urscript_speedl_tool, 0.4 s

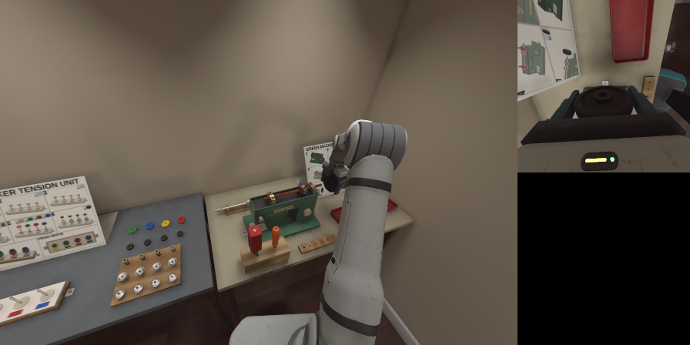R 335 581 646, -1 100 0, 36 1 -93, 87. Base. Camera 767, 0 62 79, 100 0 0

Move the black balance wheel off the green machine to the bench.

speedl(in_tool([0.076, -0.028, 0.083, -0.01, 0.00, -1.14]), a=5)
rq_move(81)
set_base([0.000, 0.000, 0.000])
